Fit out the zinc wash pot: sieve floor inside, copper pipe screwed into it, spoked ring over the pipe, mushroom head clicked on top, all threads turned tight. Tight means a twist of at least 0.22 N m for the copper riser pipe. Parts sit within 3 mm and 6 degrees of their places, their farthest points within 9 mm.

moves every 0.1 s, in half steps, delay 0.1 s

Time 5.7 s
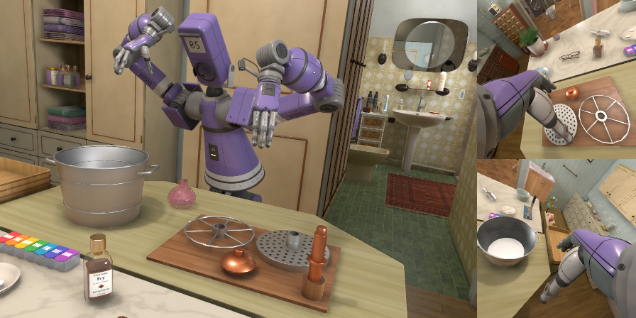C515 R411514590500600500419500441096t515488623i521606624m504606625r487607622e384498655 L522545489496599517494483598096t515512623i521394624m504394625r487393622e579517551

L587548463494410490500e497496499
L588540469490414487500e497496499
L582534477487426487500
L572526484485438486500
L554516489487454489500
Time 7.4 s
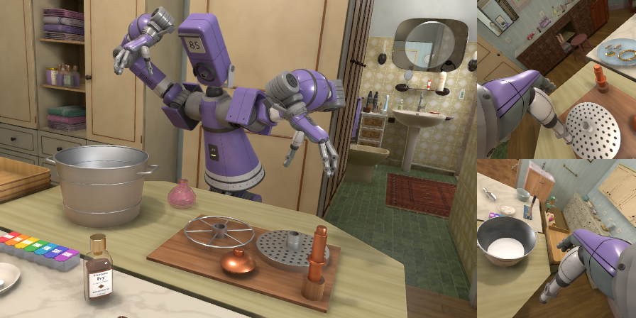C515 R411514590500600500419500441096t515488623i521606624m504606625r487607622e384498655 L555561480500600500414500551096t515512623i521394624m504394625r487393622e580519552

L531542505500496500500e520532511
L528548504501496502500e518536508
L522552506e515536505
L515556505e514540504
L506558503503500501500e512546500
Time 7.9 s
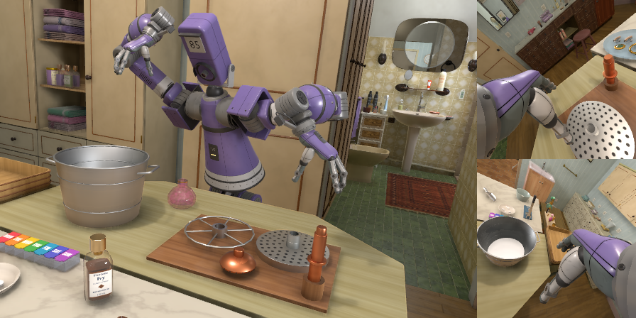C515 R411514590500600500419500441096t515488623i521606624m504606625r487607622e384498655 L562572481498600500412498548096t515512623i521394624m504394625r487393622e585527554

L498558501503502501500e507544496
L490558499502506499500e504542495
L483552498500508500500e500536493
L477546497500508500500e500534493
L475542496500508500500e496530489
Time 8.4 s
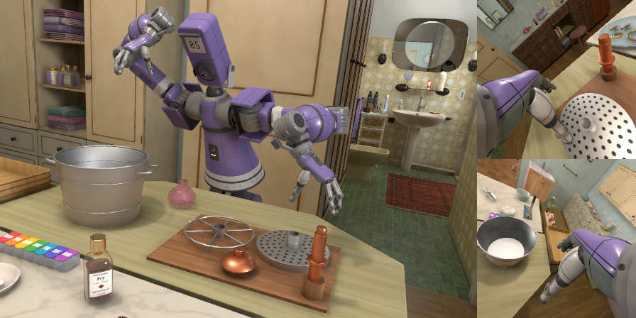C515 R411514590500600500419500441096t515488623i521606624m504606625r487607622e384498655 L561587481498600502414498551096t515512623i521394624m504394625r487393622e587538553

L472536496499510498500e492524486
L472530496499510498500e492522486
L475522496499508498500e493516488
L479516496497508499500e498514492
L482514497e496510493
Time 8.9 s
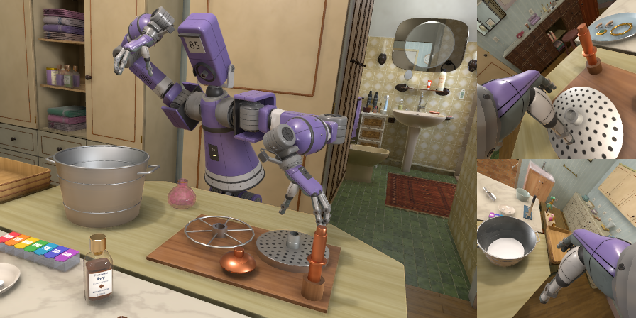C515 R411514590500600500419500441096t515488623i521606624m504606625r487607622e384498655 L554596480499600501418499558096t515512623i521394624m504394625r487393622e585544550

L486508496499504498500e498508492
L492504498
L497502499500502500500
hold
hold
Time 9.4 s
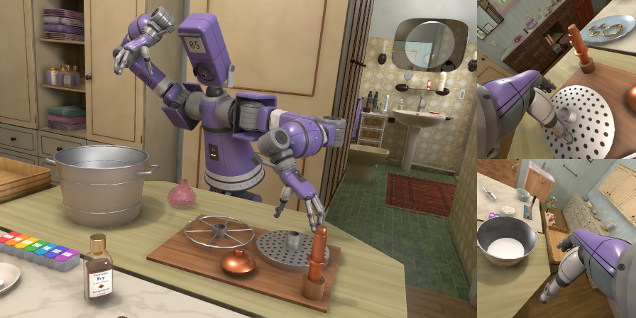C515 R411514590500600500419500441096t515488623i521606624m504606625r487607622e384498655 L551598479500600500421500561096t515512623i521394624m504394625r487393622e584546549

hold
L501516502t500498501i500502501m500502500r500502500
L499532503t500493501i500507501m500508500r500508500
L499544503t500489501i500511501m500512500r500512500
L498544501t500493500i500506500m500505500r500505500
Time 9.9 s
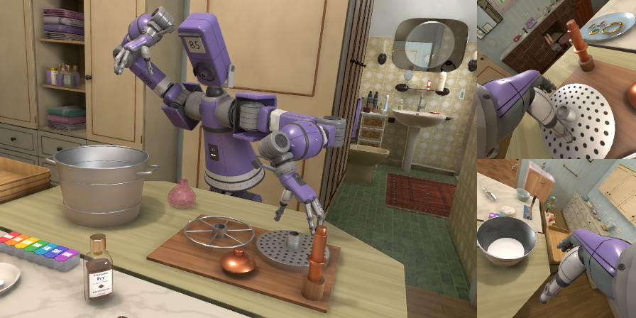C515 R411514590500600500419500441096t515488623i521606624m504606625r487607622e384498655 L551601480500600500421500561096t515509624i521397625m504396625r488396622e584546549

L500534500t500495500i500504500m500505500r500505500
L500522500t500494500i500505500m500505500r500505500
Lt500493500m500505500r500505500
Lt500494500i500505500m500505500r500505500
L500500500t500494500i500505500m500505500r500505500
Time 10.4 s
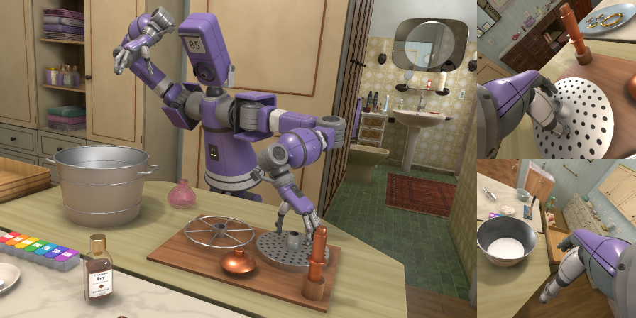C515 R411514590500600500419500441096t515488623i521606624m504606625r487607622e384498655 L551609480500600500421500561074t515498624i521408625m504408625r488407622e583546548

Lt500494500i500505500m500505500r500505500
Lt500495500i500505500m500505500r500505500
Lt500495500i500505500m500505500r500505500
Lt500495500i500505500m500505500r500505500
Li500505500m500505500r500505500
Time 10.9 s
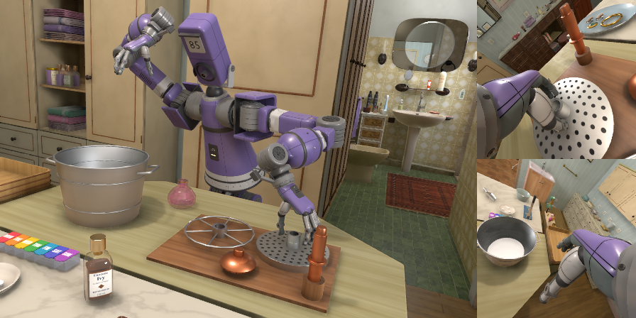C515 R411514590500600500419500441096t515488623i521606624m504606625r487607622e384498655 L551609480500600500421500561059t515490624i521416625m504415625r488414622e583546548

Lt500496500i500505500m500505500r500505500
Lt500496500i500505500m500505500r500505500
Lt500496500i500505500m500505500r500505500
Lt500497500i500505500m500505500r500505500
Lt500496500i500505500m500505500r500505500
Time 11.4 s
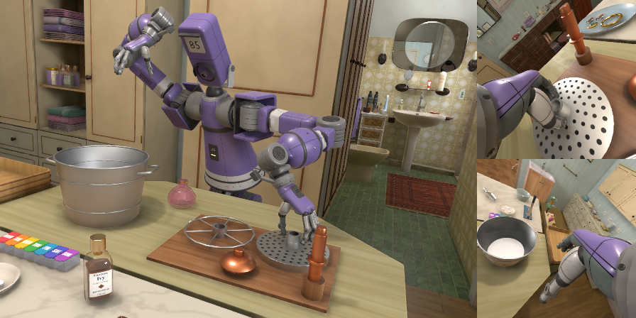C515 R411514590500600500419500441096t515488623i521606624m504606625r487607622e384498655 L551609480500600500421500561045t515483624i521423625m504422625r488422622e583546548

Li500505500m500505500r500505500
Lt500496500i500505500m500505500r500505500
Lt500496500i500505500m500505500r500505500
Lt500496500i500505500m500505500r500505500
Lt500499500i500500499m500505500r500505500
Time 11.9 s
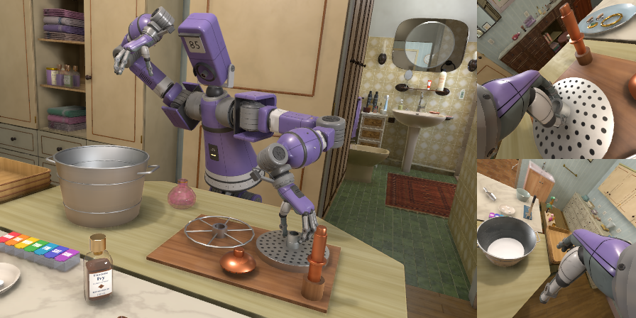C515 R411514590500600500419500441096t515488623i521606624m504606625r487607622e384498655 L551609480500600500421500561033t515479624i521430626m504430625r488430622e583546548

Lt500498500i500502500m500501500r500506500
Lt500491498i500505499m500501499
Lt501487498i500508499m500502499r500502500
Lt500495499i500503499m500501499r500499500
L500500500500498500500t500502500i500499499m500501500r500497500
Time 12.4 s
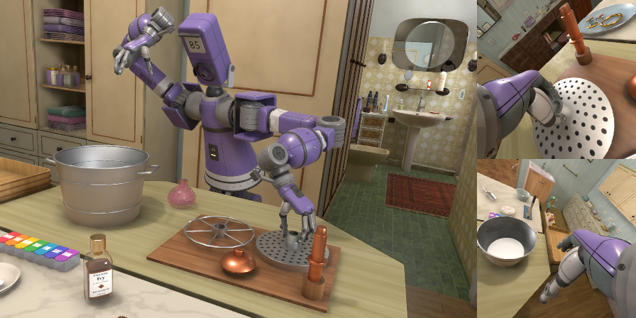C515 R411514590500600500419500441096t515488623i521606624m504606625r487607622e384498655 L551609480500600500421500561030t515477624i521432626m504432625r488437622e583546548

L500500500500496500500t500503500i500498499m500499500r500496500
L500500500500496500500t500503500i500497500m500498500r500496500
Lt500503500i500497500m500497500r500497500
Lt500505500i500495500m500496500r500496500
Lt500507500i500492500m500491500r500488500
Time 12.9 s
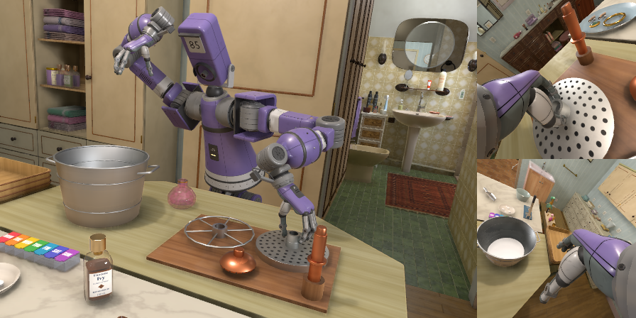C515 R411514590500600500419500441096t515488623i521606624m504606625r487607622e384498655 L551609480500600500419500559037t515481624i521428625m504429626r488432622e583546548

Lt500504500
hold
hold
L500490500
L500478500
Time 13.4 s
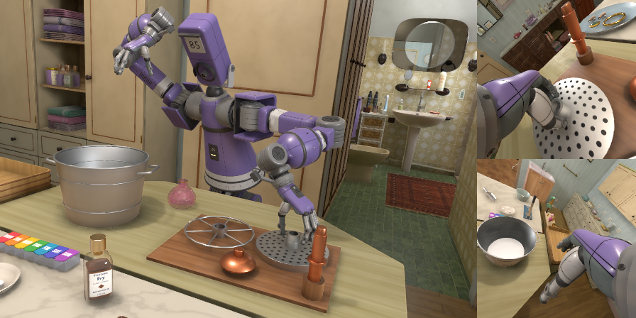C515 R411514590500600500419500441096t515488623i521606624m504606625r487607622e384498655 L551608480500600500419500559050t515486624i521421625m504421626r488420622e583546548

L500464500
L500456500500502500500
L500458500
L500470500500504500500
L499484498
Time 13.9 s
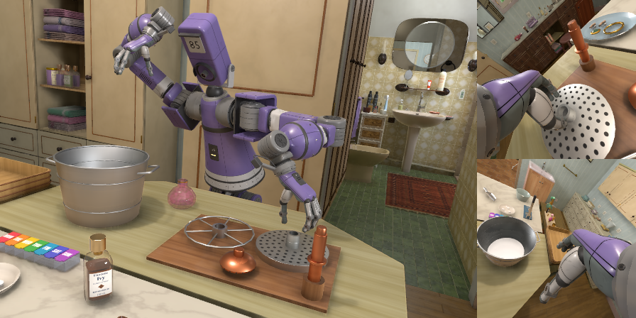C515 R411514591500600500419500441096t515488623i521606624m504606625r487607622e384498655 L551599480500600500420500560050t515486624i521421625m504421626r488420622e584546549

hold
hold
L500516500t500497500i500501500m500501500r500501500
L498534501t500496500r500506500
L498546501t501491499i500504500m500503499
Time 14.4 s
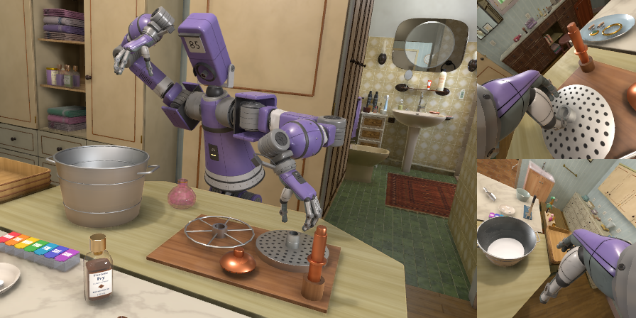C515 R411514590500600500419500441096t515488623i521606624m504606625r487607622e384498655 L551600480500600500421500561048t515485624i521421625m504421626r488421622e584546549

L500544500t500495500i500504500m500505500r500504500
L500536500t500496500i500504500m500505500r500505500
L500522500t499498500i500504500m500504500r500505500
L500510500t500497500i500504500m500505500r500505500
Li500504500m500505500r500505500
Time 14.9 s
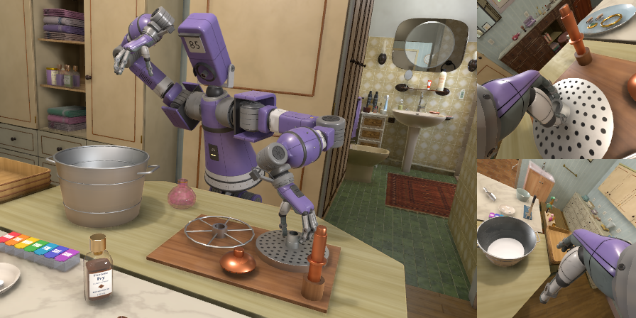C515 R411514590500600500419500441096t515488623i521606624m504606625r487607622e384498655 L550609480500600500421500561036t515478624i521427625m504427625r488429622e583546548

Lt500502500i500504500m500505500r500505500
Li500504500m500501500r500505500
L500500500i500504500r500505500
Li500504500m500499500r500505500
Lt500495500i500501500m500502500r500500499
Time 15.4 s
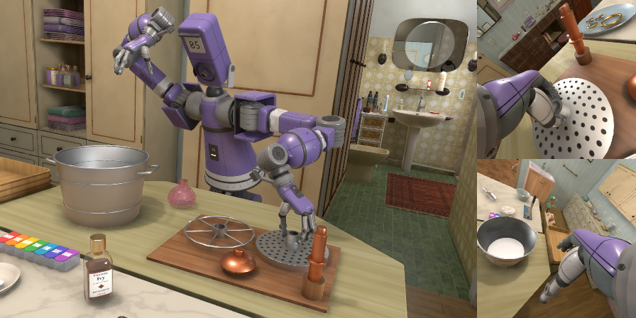C515 R411514590500600500419500441096t515488623i521606624m504606625r487607622e384498655 L551609480500600500421500561033t515480624i521432625m504430625r488437622e583546548

Lt501489499i499504499m500504499r500498500
Lt501492499i500502499m500503499
Lt501492499i500505499m500504499r500501500
Lt500491499i500506499m500505499
Lt500489498i499507499
Lt501488497i499507498
hold
Li500507498
hold
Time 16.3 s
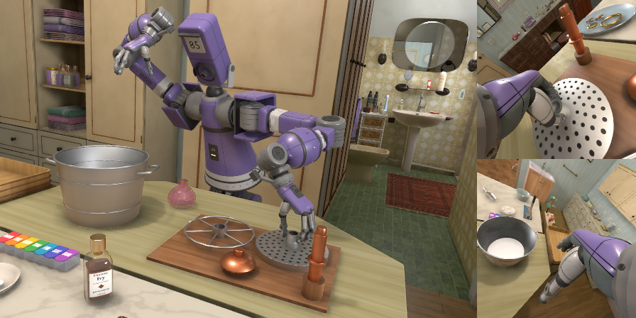C515 R411514590500600500419500441096t515488623i521606624m504606625r487607622e384498655 L550609480500600500421500561029t515477624i521433625m504432626r488438621e583546548

hold
L500482500
L500458500
L500428500t500488497m501505498
L494406501t500488498
L475402508500504500500t500486497i499508498m501507498
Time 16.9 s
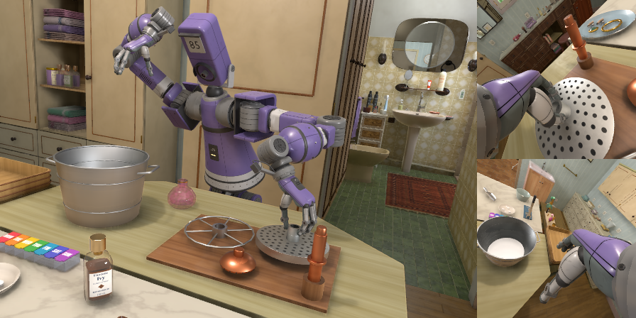C515 R411514590500600500419500441096t515488623i521606624m504606625r487607622e384498655 L551601480500600500421500561029t515477624i521433625m504431626r488438621e584545549

L451408515500508500500t500485497i499508498
L427416522500516500500t501484496m500508497
L416432526502524499500t501483496i500509498m500509497r500501500
L406442530502532499500
L403448532500536500500
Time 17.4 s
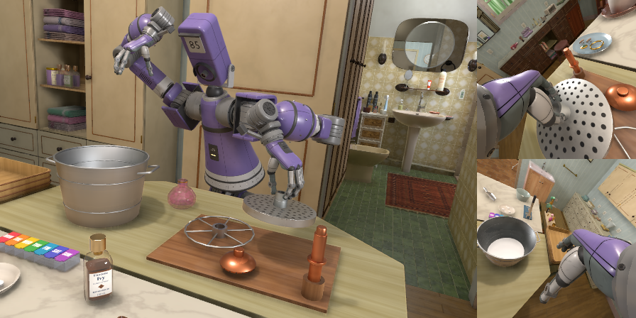C515 R411514590500600500419500441096t515488623i521606624m504606625r487607622e384498655 L537578484500600500428500569028t515476624i521435625m504431626r488438621e580544544

L404456531500538500500
L406462530501538502500e463486464
L406466530501538502500e458482464
L408468529500538500500e457480467
L411474529502538499500
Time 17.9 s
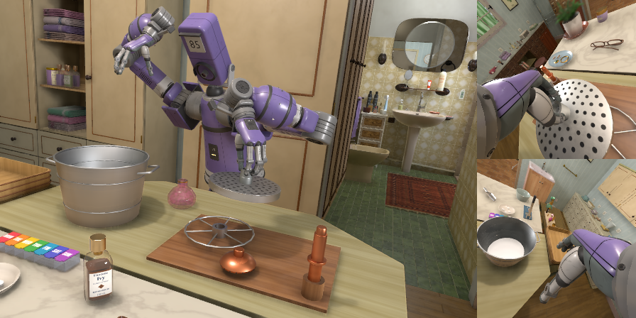C515 R411514590500600500419500441096t515488623i521606624m504606625r487607622e384498655 L512567492500600499455500589027t515476624i521435625m504432626r488438621e570541535

L411472529501538502500
L412476528501538502500
L411478527500540500500
L410480528500538500500
L411480529501538502500e443480478
